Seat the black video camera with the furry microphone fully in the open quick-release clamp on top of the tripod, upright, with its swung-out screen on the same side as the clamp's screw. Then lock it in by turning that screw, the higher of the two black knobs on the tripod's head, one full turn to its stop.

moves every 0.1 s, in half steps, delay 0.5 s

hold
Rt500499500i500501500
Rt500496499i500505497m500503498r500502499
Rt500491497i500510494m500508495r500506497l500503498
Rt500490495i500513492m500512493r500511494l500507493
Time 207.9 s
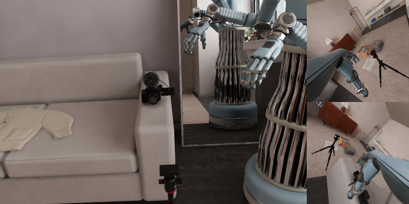C525 R557601631500600500429500430108t516523626i525655627m507655627r489656622l472656603e652570645 L593598495500600500571500570108t516477626i525345627m507345627r489344622l472344603e682587491

Rt500491494i500510493m500512492r500512492l500510490
Rm500508495r500509493l500509490
Rt500497497r500505496
hold
Lt502500500i500496499m500501500r500501500l500501501
Lt500501500i501487494m500513502r500509502l497496496
Lt499500500i501487494m501515503r500515505l493497497
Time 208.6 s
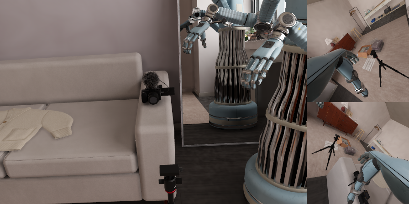C525 R557601631500600500429500430108t516511621i525669619m507668619r488668615l472663595e652570645 L593598495500600500571500570108t516477626i525345627m507345627r489344622l472344603e682587491

Lt499500500i501490495m502515502r499515504l491499499
Lm501515501r497515503l496513510
Lm498515500r496515502l496513510
Lm497515500r496515502l497513509
Lm497514499r498515501l498514508
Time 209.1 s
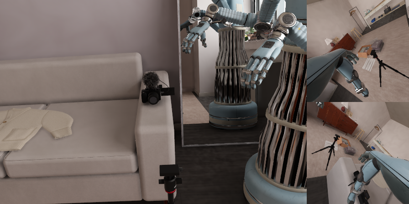C525 R557601631500600500429500430108t516509619i525670618m507670618r488671613l472667591e652570645 L594598495500600500571500570108t516478626i526334623m507356629r489353625l469344603e682587491

Lm499514498r500515500l498514507
Lm500514498r501515499l500514506
Lt500503499m500514497r502514498l503514505
Lt500506498m500513496r502514497l505513504
Lm500513495r502514497l505513503
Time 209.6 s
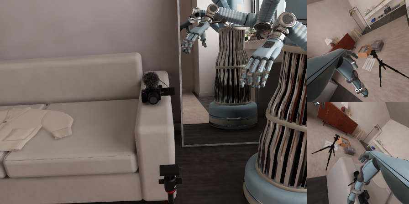C525 R557601631500600500429500430108t516509619i525670618m507670618r488671613l472667591e652570645 L594598495500600500571500570107t516478626i526330621m505379630r484377629l462363617e682587491

Rt500501500i500499501m500499501r500499501l500499502 Lm500512495r502513496l505513502
R487494505494506498500t500504502i500495504m500495504r500495504l500496505 L497502491509498501500m501512494r502513495l505513502
R466488513483514493500 L491504474523496506500m501511494r501512495l506513501
R453484518478520490500t501500500i500499500m500499500r500495503 L486508464531494507500m500511493r501512494l506513500e512498486
R450484519478522490500t500504502i500498501m500498500r500498501 L486510461533492506500m500510493r501511494l505513499e509492472
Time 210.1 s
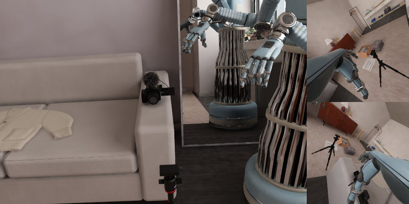C525 R557601631500600500429500430108t516509619i525670618m507670618r488671613l472667591e652570645 L594598495500600500571500570101t516482625i526330621m505399625r486398626l465384625e682587491

R451484517477522491500t500499500i500499501 L486508461531492507500m499510492r502511493l505513499e509492472
R451484517475522490500t500504502i500495503m500496502 L485508463533492508500m500509492r501510493l505513498e510496485
R452484520478524490500t500508503i499492504m500495502 L486510464533492508500m500509492r501510492l505513497
R452484520478524490500t500503501i500498501m500500501 L487510462531494507500m501508491r501509492l505512497
R453486518477522491500t500497499i500503499 L487510462531494507500m501507491r501509491l504510496
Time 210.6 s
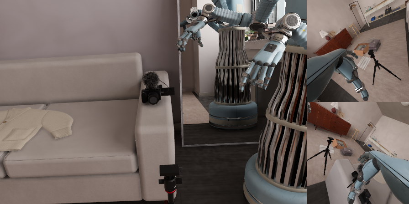C525 R549598634506599485420496440108t516513621i525666620m507667620r489665617l472663596e643570647 L591600489496598521568488572093t516483624i526330621m505419614r489420617l475407627e684586488

R451486517477522491500t500495498 L486510464531492507500t500499501m500507491r501508491l503507497
R451486517477522491500 L488510465531492507500t500498501m500506491r501507491
R453486518480522491500 L486510464531492507500m500505491r501507491l503504497e502494487
R455486520480524491500 L486512464531492507500t500501499m500505490r501506490e504488473
R453484518477524491500 L486512464531492507500t500499500m500504490r501506490l503503497e504488473
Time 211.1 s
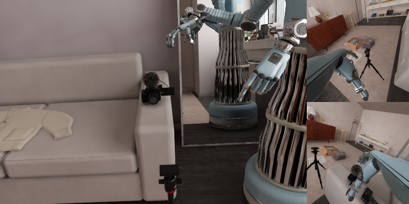C525 R535594638510591460408493460108t516517623i525662623m507664622r489665617l472663596e631568647 L586602480487586550565469569086t516484624i526330621m506433600r490436605l481427623e685585486

R453486518477522491500 L488512465533492508500t500497501m500504491r500505490l503503497
R453488518477522491500 L488512465533492508500t500498500m500502492r500504490
R454486517478522490500 L487512466531492507500m500500494r500503491l502503497
R454486517478522490500 L487512466531492507500m500498495r500501492l502503497
R454486517477524491500 L487514466531492507500m500498496r500500494l502503497
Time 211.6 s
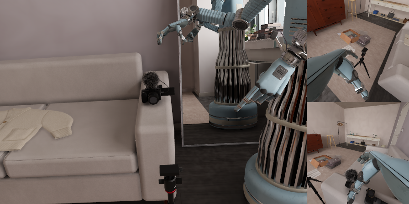C525 R522589642508579439402496482108t516514621i525664622m507664622r489665617l472663596e620566647 L582604471478565573563453561077t516479626i526330621m506441585r492446589l483434619e685583481

R456488518477524491500 L487516466533492506500m500497496r500499495l502502497
R456486518478522490500 L487512466531492507500m500497496r500498495l502502497
R454486517478522490500 L486514468530492506500m500497497r500498496l502502497
R455488515478524490500 L486514468531492505500m500498498r499498496l502502496
R455488515478524490500 L486514468533492506500r499498496
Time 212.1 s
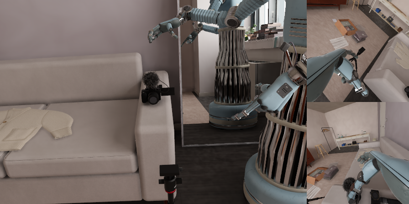C525 R508585646500562422400504503108t516514621i525664622m507664622r489665617l472663596e610562645 L578606463469537588564440548074t517476626i526330621m506442574r492450575l484439614e681580479

R468490512485516494500 L492510477523492506500m500499499r499497496l502502496
R487496505494508498500 L497504491509496501500r500497497l502502496
Lr500497497l502502496
Lr500497497l502502496
Ll502502496
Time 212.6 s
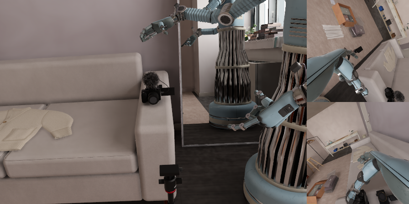C525 R496581650489546412403516520108t516514621i525664622m507664622r489665617l472663596e602558644 L573608455462509592565431533076t517476626i526330621m506438570r491447569l485443609e674575475

Ll502502496
R500498500 Ll502502496
Ll501502496
Re499504502 Ll501502496e504512501
L500498500l501501496
Re502514504 Ll502501496e506524499
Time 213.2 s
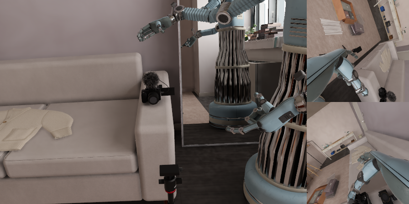C525 R493580651485541410405519525108t516514621i525664622m507664622r489665617l472663596e599556643 L572609453460502592565430530076t517476626i526330621m506437569r491442563l487447601e671572473

R503496500e502518504 L501496498l502501496e507530500
Re504520505 Ll502501495e507534497
R500496500e501518506 Le505534496
Re500522507 Ll501501495e505538496
Re500524507 Ll501501495e506540495
Re500524507 Ll502501495e505542493
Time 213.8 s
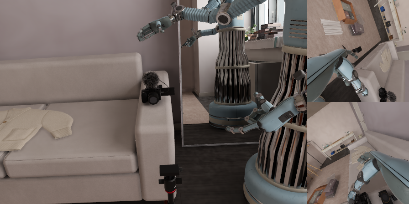C525 R493580651485542410405519525108t516514621i525664622m507664622r489665617l472663596e599559644 L572609453460502592565430530076t517476626i526330621m506437569r491442562l486449596e672577473

Re500526507 Ll502501495e503544492
Re498526506 Ll502501495e501544491
Re498524506 Ll502501495e500544490
Re497524505 L500496500l503501495e500542490
Re497522505 Ll503500495e498542489
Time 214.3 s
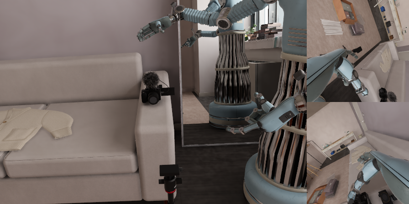C525 R493580651485542410405519525108t516514621i525664622m507664622r489665617l472663596e600566646 L572609453460502592565430530076t517476626i526330621m506437569r491442562l485450591e673587472

Re497522505 Ll503500495e496542488
Re495522504 L501500498l503500495e496542488
Re493522503 Ll503500495e495540487
Re493520503 Ll502500495e493538485
Re493518503 L500500500l502500495e493538485
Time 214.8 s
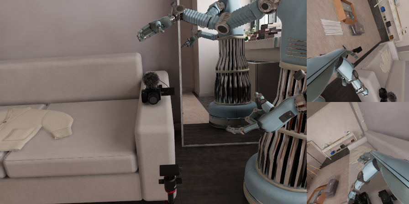C525 R493580651485542410405519525108t516514621i525664622m507664622r489665617l472663596e599572647 L572608453460502591565430530076t517476626i526330621m506437569r491442562l484451587e673600469

Re494518501 Ll502500495e493538485
Re494516501 Ll502499495e495532487
Re494512501 L500500500l502499495e494526488
Re494510498 Ll502499495e494524491
R502502501e496510499 Ll502499495e496520492
